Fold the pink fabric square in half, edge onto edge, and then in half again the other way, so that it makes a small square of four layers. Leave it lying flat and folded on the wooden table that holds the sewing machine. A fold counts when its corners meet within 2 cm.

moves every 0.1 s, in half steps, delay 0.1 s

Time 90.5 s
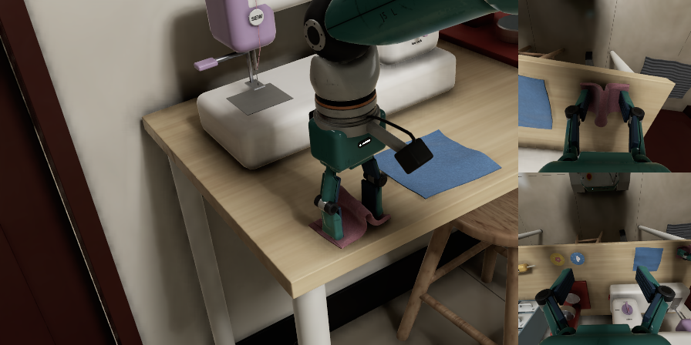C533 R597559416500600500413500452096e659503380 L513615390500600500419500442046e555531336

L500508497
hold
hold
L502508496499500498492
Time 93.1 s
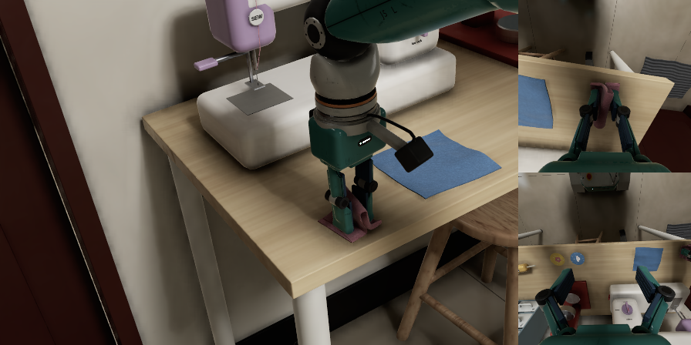C533 R597559416500600500413500452096e659503380 L513614389500600500419500442017e555531336

hold
L502504499499500498495
L502504499499500498495
hold
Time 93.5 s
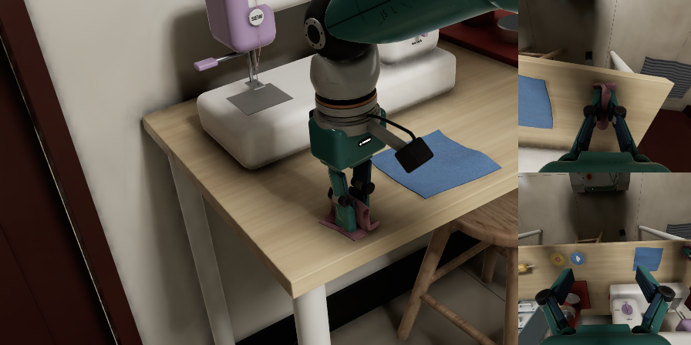C533 R597559416500600500413500452096e659503380 L513615389500600500419500442006e555531336

hold
hold
L502502499500500500490
hold
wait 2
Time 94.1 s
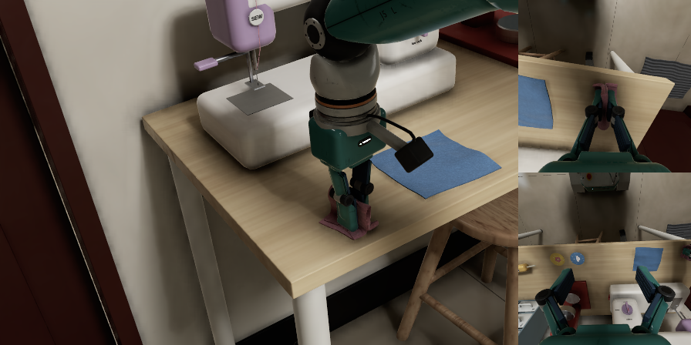C533 R597559416500600500413500452096e659503380 L513615389500600500419500442005e555531336

hold
L500502497
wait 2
L502500499
L500496497497500502500
L499490498495500506500
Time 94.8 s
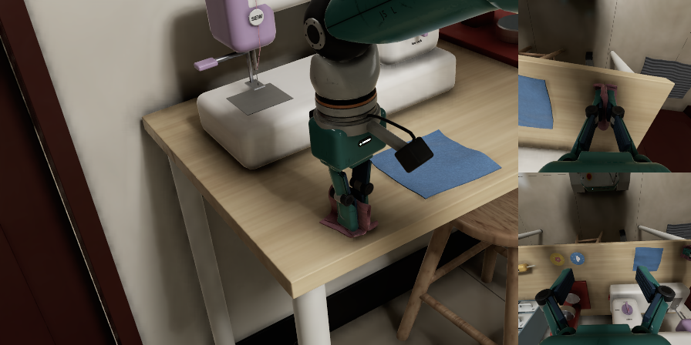C533 R597559416500600500413500452096e659503380 L513615389500600500419500442004e555531336

L498480497491500514500
L495472496485500523500
L492472496481500528500
L490478497479500530500
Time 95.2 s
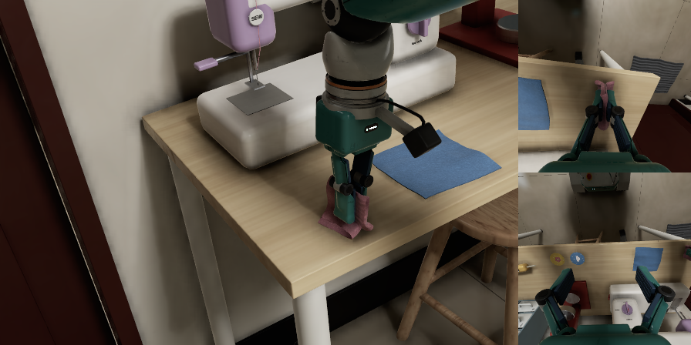C533 R597559416500600500413500452096e659503380 L512611389490599493419488442004e557528338

L489484498479500530500
L489488498479500530500
L490492500478500531500
L492494503478498531500
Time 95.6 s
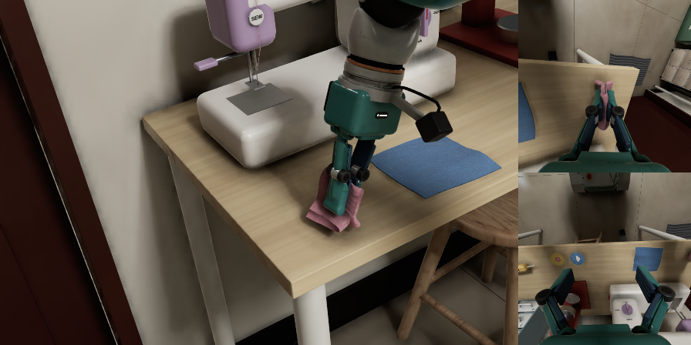C533 R597559416500600500413500452096e659503380 L510608388467591476426459447004e562529343

L496496505479500530500
L496496505479500530500
L498496504479500530500
L500498503478500531500
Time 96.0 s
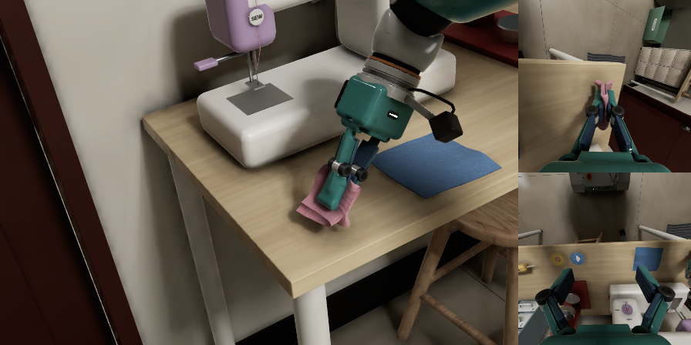C533 R597559416500600500413500452096e659503380 L508608390449577462437436455004e566535350

L501500504478500531500
L502504503479500530500
L504504502485500523500
hold
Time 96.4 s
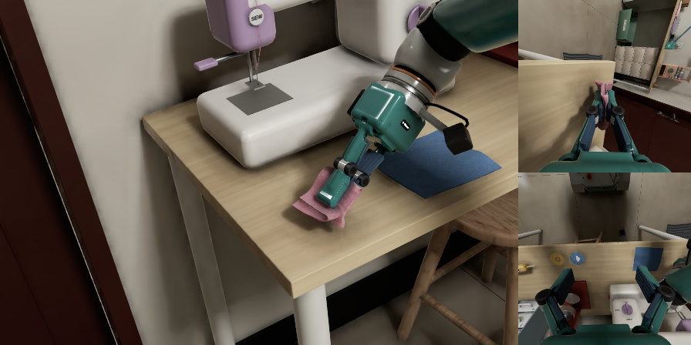C533 R597559416500600500413500452096e659503380 L509609391434558452453418466004e571545357

L499498498498500504500
L499498498
hold
L503500500
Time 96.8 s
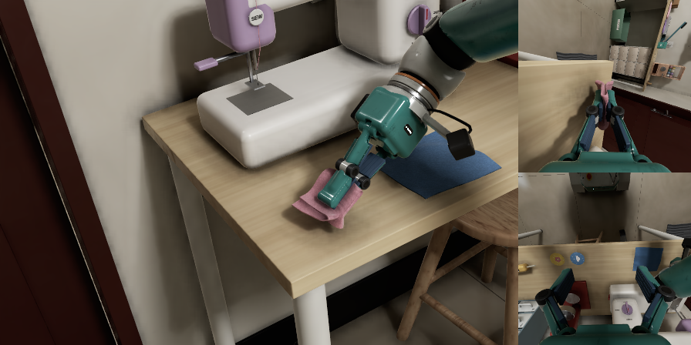C533 R597559416500600500413500452096e659503380 L509609391432554451456416468004e572548358

L508508504498500504500
L512514506496500505500
L515516507
L511510505498500501510
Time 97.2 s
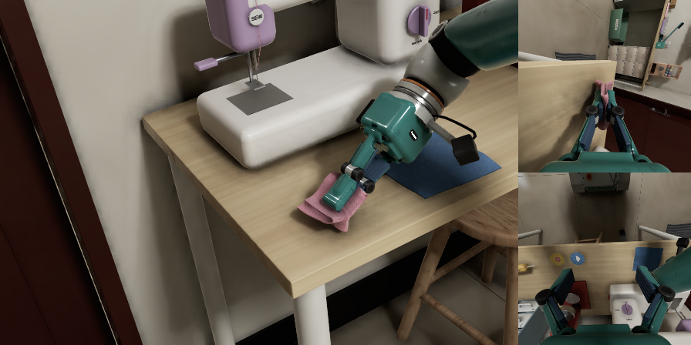C533 R597559416500600500413500452096e659503380 L510611392431552450458415470004e574551359

hold
hold
hold
L500496500504500495514
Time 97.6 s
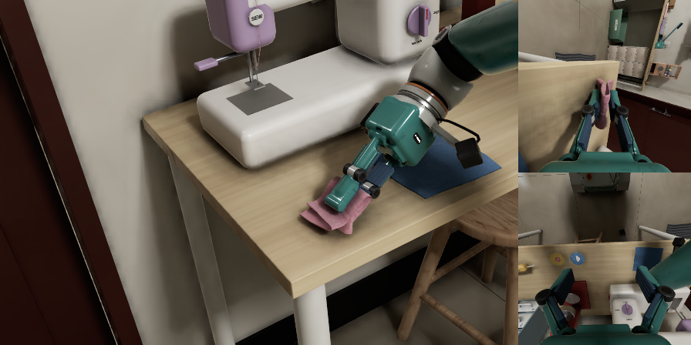C533 R597559416500600500413500452096e659503380 L511613392431552449458414470014e575553360

L500492500509500486500
L498488497516500478525
L498488494522500472500
L499490496522500469523
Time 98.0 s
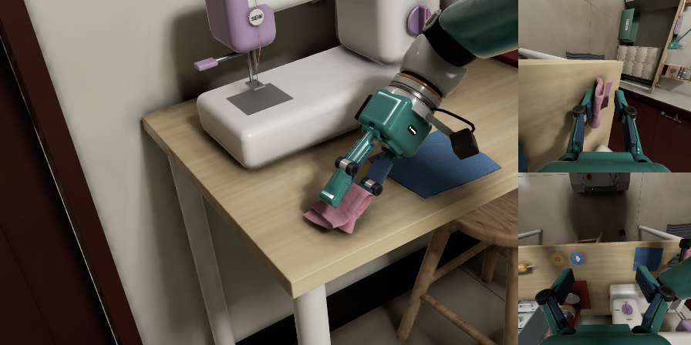C533 R597559416500600500413500452096e659503380 L511611392436561453451421465033e572547358

L499494498521500468500
L503496500522500469509
L507498503522500472500
L513498508519500474500
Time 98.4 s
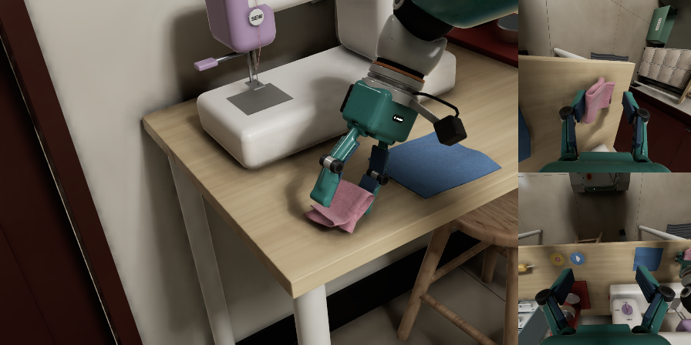C533 R597559416500600500413500452096e659503380 L511611392454582467433443452060e567537352

L521500515517500476500
L526498519517500476500
L528490519515500477500
L523476515513506481500
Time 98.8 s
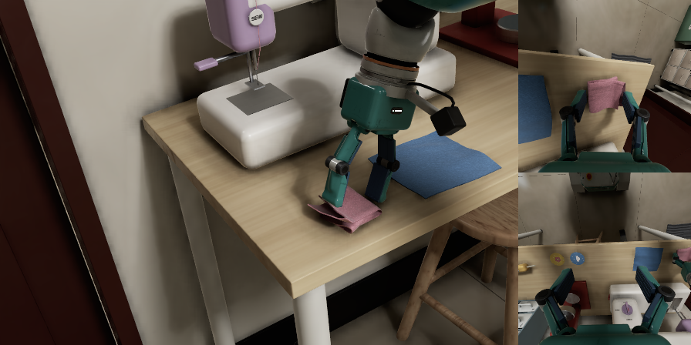C533 R597559416500600500413500452096e659503380 L516611396470593478424463446060e565534348

L513464508507522485500
L503464500501544487500
L499478498498566484500
L498494497497580482482
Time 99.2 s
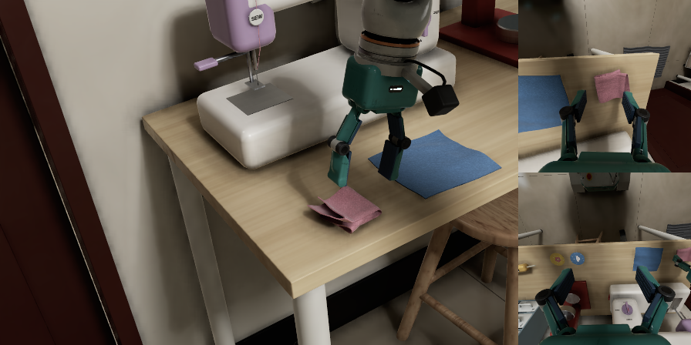C533 R597559416500600500413500452096e659503380 L518605397477597487410474464060e564528345

L498502497497586482500
L498500497497588482464
L498496497497588482500
L498492497497586482500
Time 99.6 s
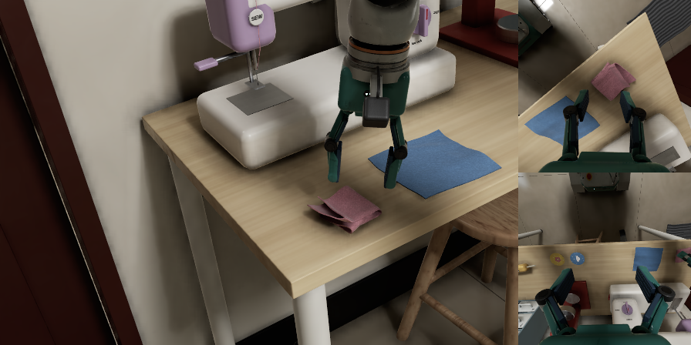C533 R597559416500600500413500452096e659503380 L517605397485599496403486518053e562525341

L498488497497584482500
L500488497497576485500
L500490497499556488500
L500492497500536493500
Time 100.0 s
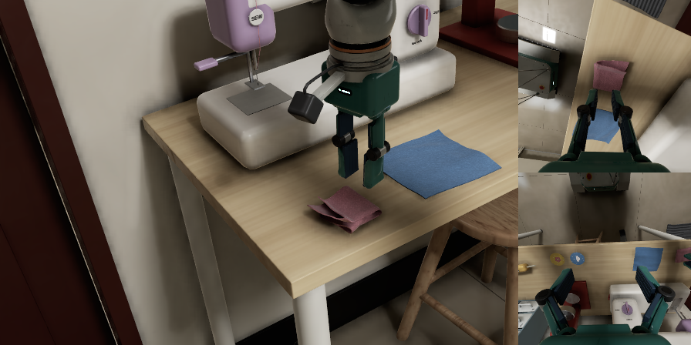C533 R597559416500600500413500452096e659503380 L517603397497600500433498574024e559527340

hold
L502496499499504498500
hold
L500498500
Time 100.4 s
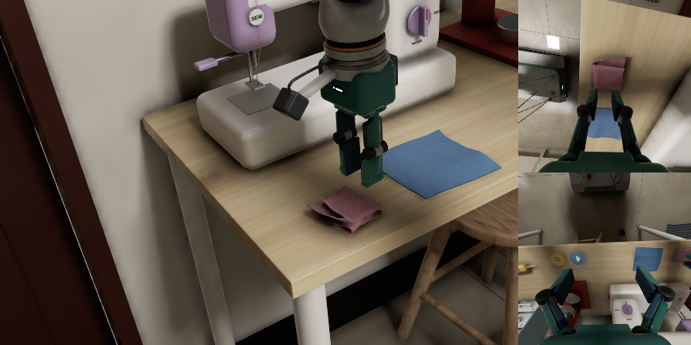C533 R597559416500600500413500452096e659503380 L517603396500600500442500581024e559529340

hold
hold
L498510501500498500500
L497522502500496500500
L496532505500496500500
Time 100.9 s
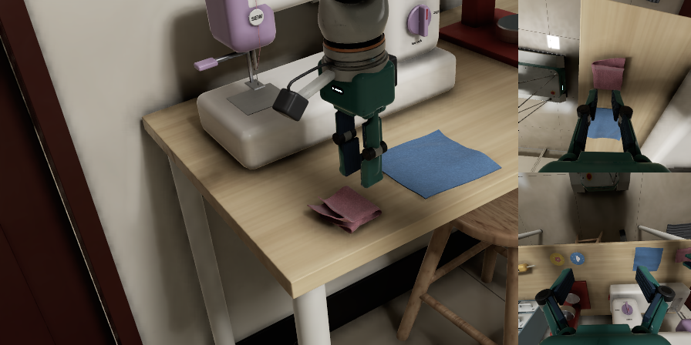C533 R597559416500600500413500452096e659503380 L517604397500600500441500581024e559530340

L495534506501496502500
L497532502
L499526498500498500500
L502520499
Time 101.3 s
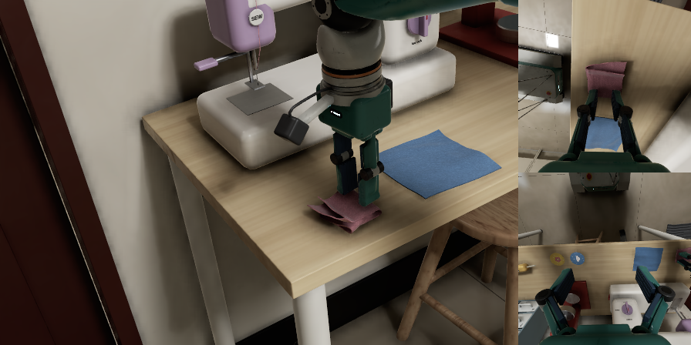C533 R597559416500600500413500452096e659503380 L516611398500600500439500579024e558535342

L503514500
L502510499
hold
L502498499
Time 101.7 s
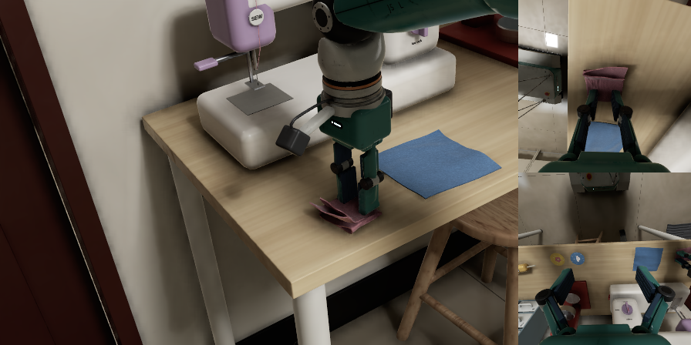C533 R597559416500600500413500452096e659503380 L515614398500600500439500579024e557537342

L500484497
L491470491
L480460482
L469470473
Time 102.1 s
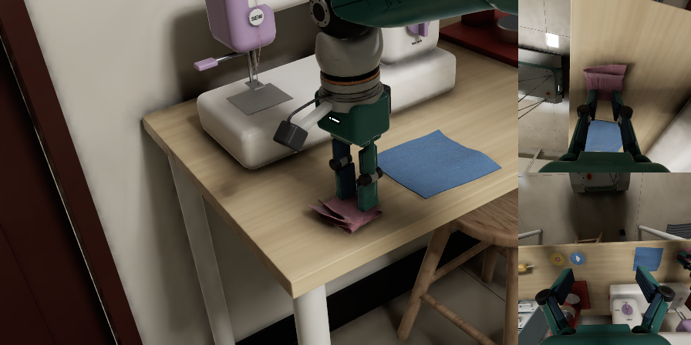C533 R597559416500600500413500452096e659503380 L515612398500600500439500579024e557536342

L465488471
L470506475
L481518484
L491524491
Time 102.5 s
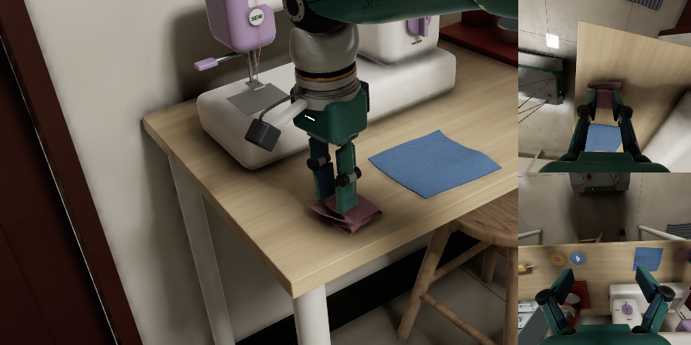C533 R597559416500600500413500452096e659503380 L508609392500600500439500579024e555536339

L498524497
L500518500
L500514500
L502510499
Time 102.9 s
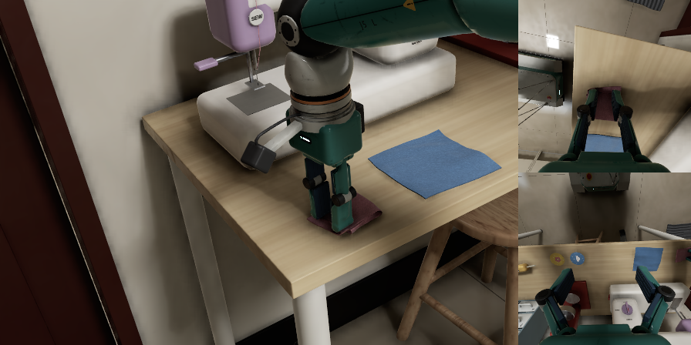C533 R597559416500600500413500452096e659503380 L507614391500600500439500579024e554539339

L502512499
hold
hold
hold
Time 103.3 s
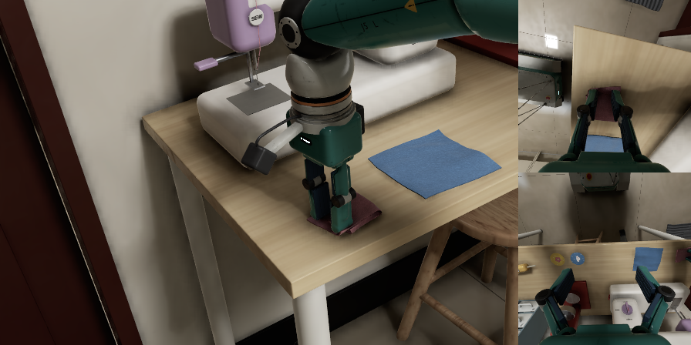C533 R597559416500600500413500452096e659503380 L507614391500600500439500579024e554539339

L500502497
L500492497497500500506
L502480499
L502470499500500500536
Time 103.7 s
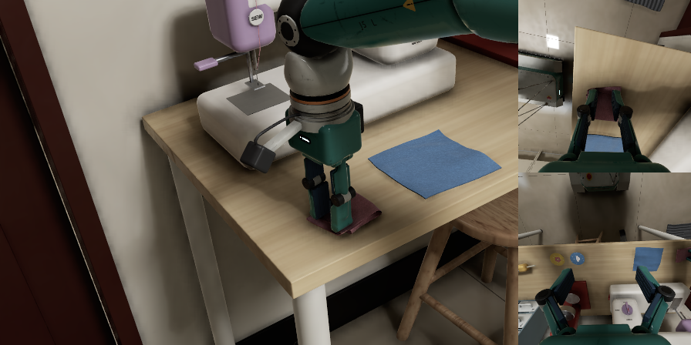C533 R597559416500600500413500452096e659503380 L507613391500600499439501579025e554539339

L499464498
L496466495500500500540
L494476495500500500539
L494486495500500500531
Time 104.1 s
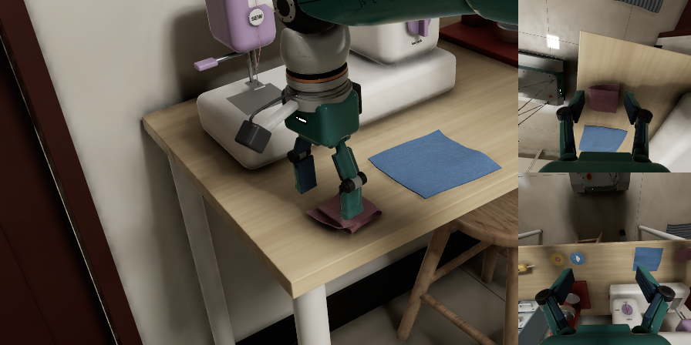C533 R597559416500600500413500452096e659503380 L506607390500600499439501579072e554537339

L495500494
L496510495
L498508497
hold
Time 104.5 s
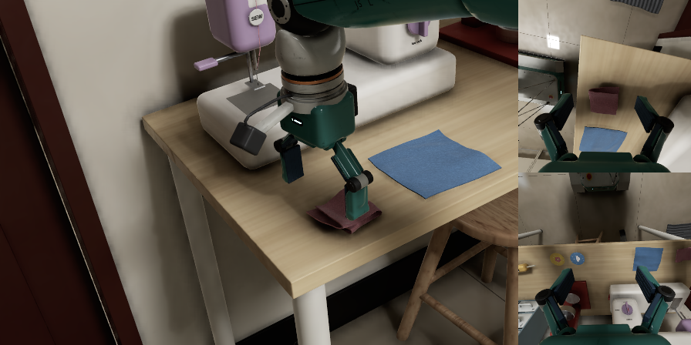C533 R597559416500600500413500452096e659503380 L505607390500600499439501579096e554537338

hold
L492494486501494502500
L482494471500488500500
L471494452500480500500
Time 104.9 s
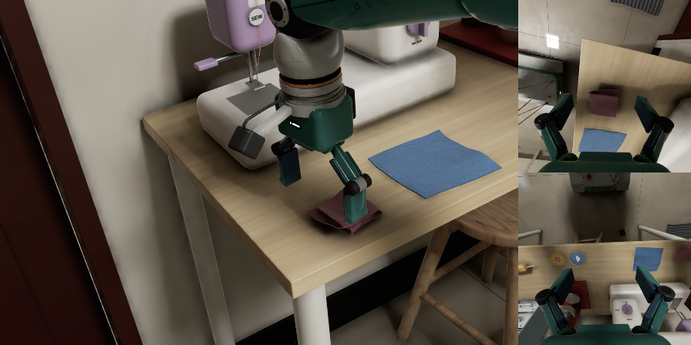C533 R597559416500600500413500452096e659503380 L504608389500600500438500578096e553536337

L461496439500476500500
L456498435500472500500
L456502435500472500500
L459508436500472500500
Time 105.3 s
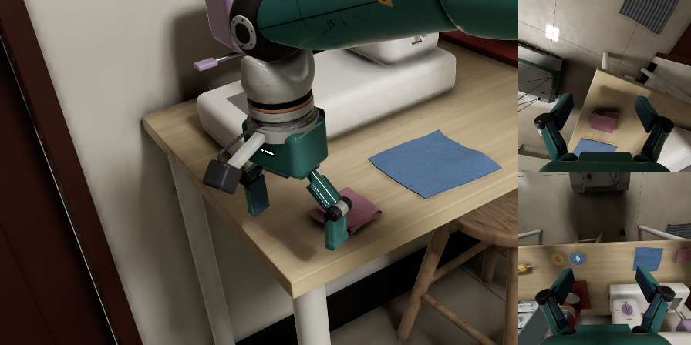C533 R597559416500600500413500452096e659503380 L495608375500600499423500564096e549534330

L461512439500474500500
L469512453500480500500
L479508468500488500500
L491502484500494500500
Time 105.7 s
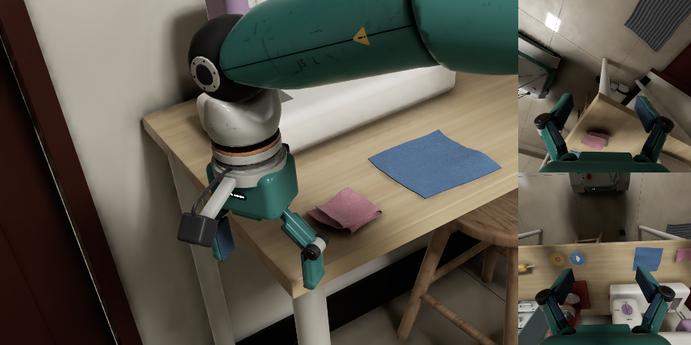C533 R597559416500600500413500452096e659503380 L488610364501600500414501550096e545536324

hold
hold
hold
hold
L507494507500514500492
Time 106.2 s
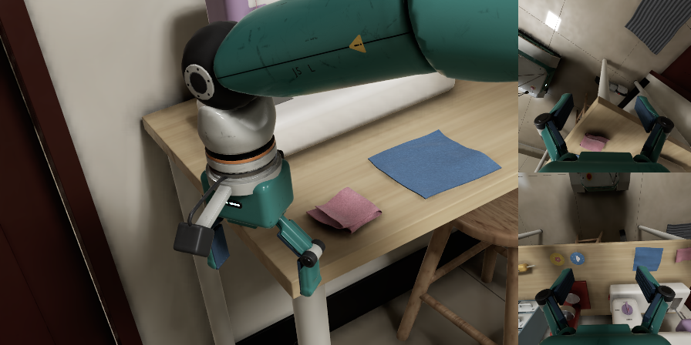C533 R597559416500600500413500452096e659503380 L487611363501600500413501549096e545536323

L516488518501530502475
L526484533501548502500
L535482542500562500461
L541482550500572500500
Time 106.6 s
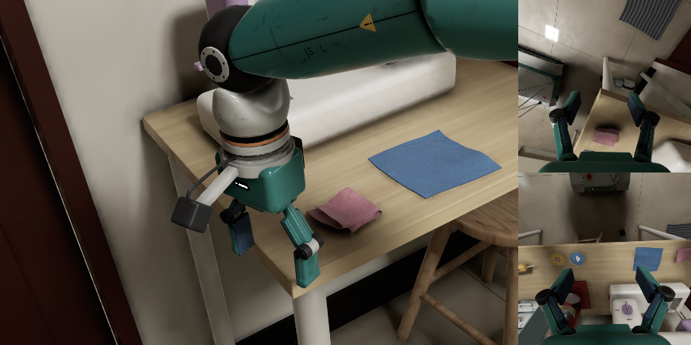C533 R597559416500600500413500452096e659503380 L491609368500600500429500570070e546534324

L542484551500578500467
L545488552500582500500
L546492553500582500481
L544498555500580500500
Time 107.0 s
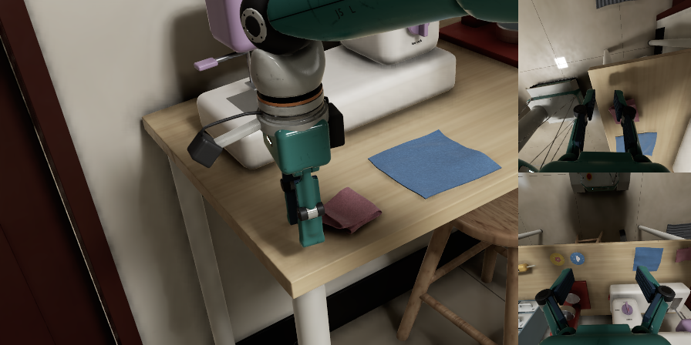C533 R597559416500600500413500452096e659503380 L499606378500600500472500596031e550531330

L543500553500580500500
L538504546500572500500
L532504538500560500500
L525504529500544500500
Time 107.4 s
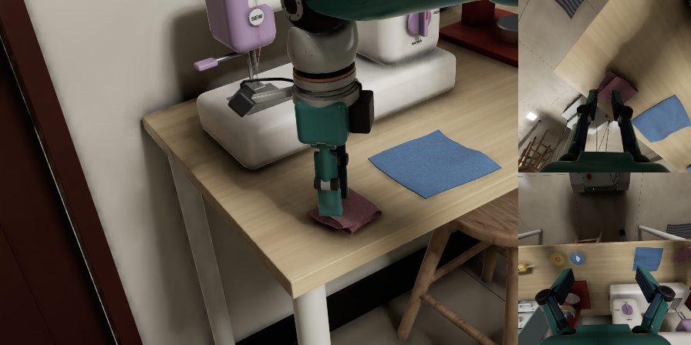C533 R597559416500600500413500452096e659503380 L509607390500600500535501594024e555532337

L516504518502530499500
L507512510502516499500
L502522503
L500524500
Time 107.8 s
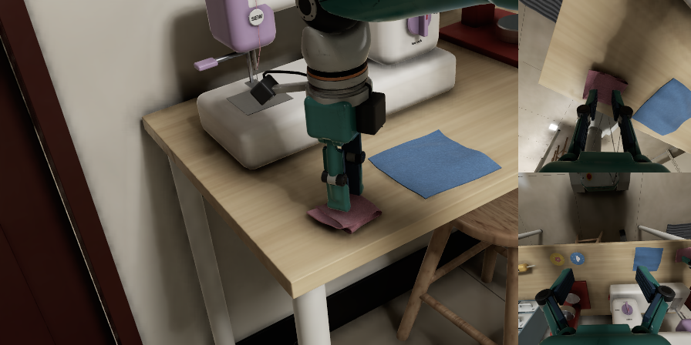C533 R597559416500600500413500452096e659503380 L512610394500600500553500585024e556534340

L500520497
L500514497
L500510497
hold
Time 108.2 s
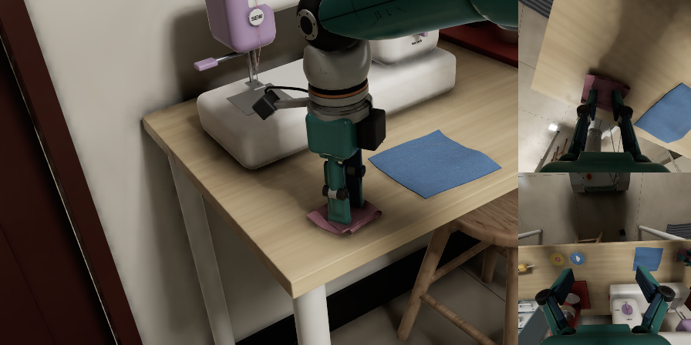C533 R597559416500600500413500452096e659503380 L512614394500600500552500585024e556537340

L502504499500498500500
L502506499500492500500
L500504497500484500500
L500504497500474500500
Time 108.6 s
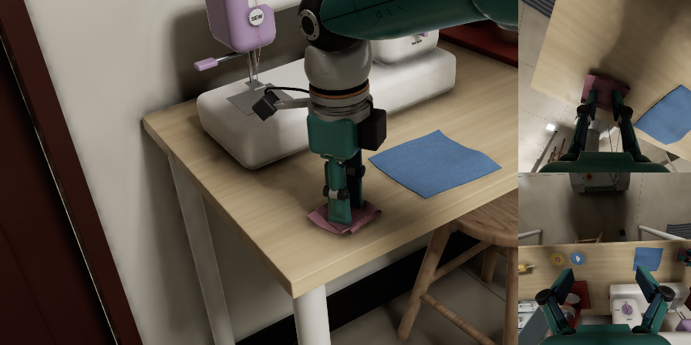C533 R597559416500600500413500452096e659503380 L512614394499600500549500587024e556536340

L500506497499464498500
L500504497499454498500
L500504497500446500500
L500504497500444500500
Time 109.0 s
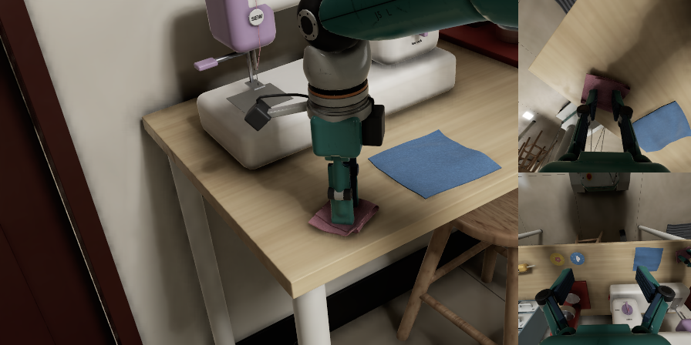C533 R597559416500600500413500452096e659503380 L511614394499600500522500597024e556537340

L500504497500442497500
L500504497500440497500
L501504494500440500500
L501504494500442500500
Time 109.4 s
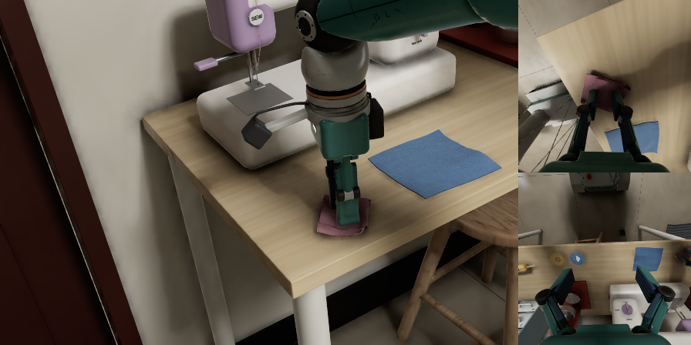C533 R597559416500600500413500452096e659503380 L511614394500600500480500598024e555537340

L500506497499442498500
L500506497499440498500
L500504497500440500500
L500504497500442500500
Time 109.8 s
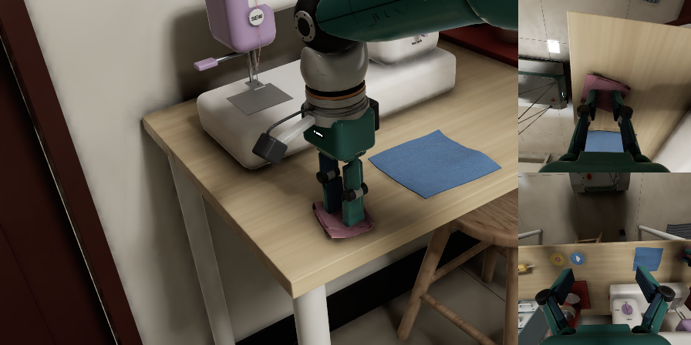C533 R597559416500600500413500452096e659503380 L511614393499600499441500581024e555537340

L500504497502442499500
L500504497502440499500
L500506497499440498500
L500506497499442498500
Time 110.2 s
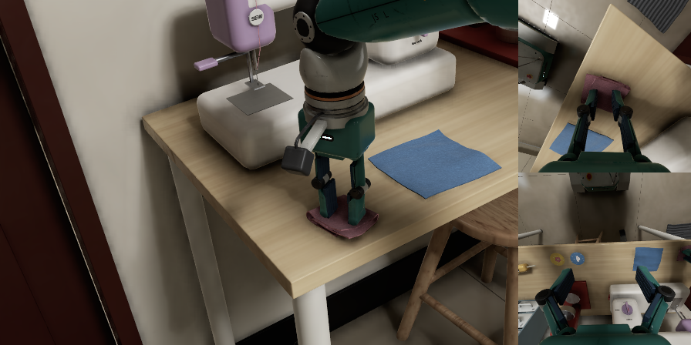C533 R597559416500600500413500452096e659503380 L510614393500600500416500554024e555537339

L500504497500446500500
L500504497500454500500
L500504497500462500500
L500504497500470500500
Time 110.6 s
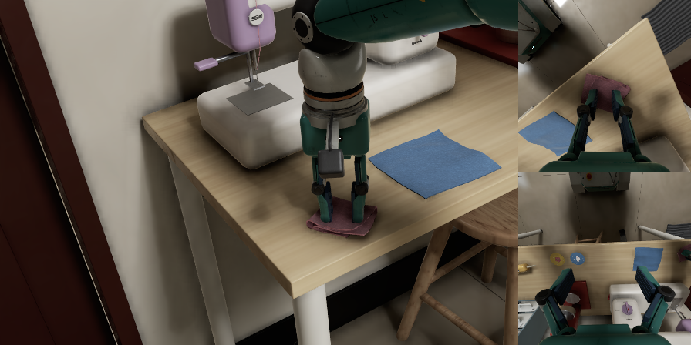C533 R597559416500600500413500452096e659503380 L510614393500600500402500518024e555537340

L500504497500480500500
L502504499500490500500
hold
hold
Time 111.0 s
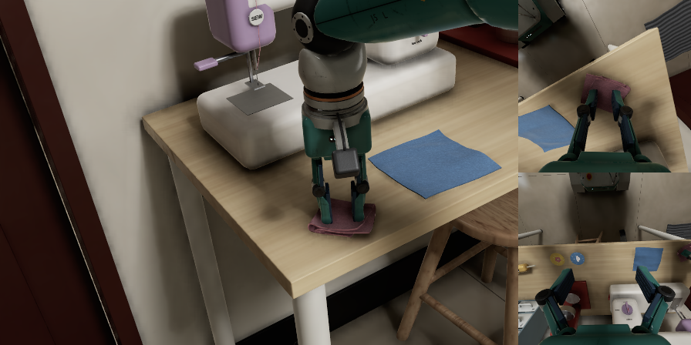C533 R597559416500600500413500452096e659503380 L510614392500600500400500503024e555537339

L500500500
L500492500
L502478499
L500466497503498500522
L500470490516500498500
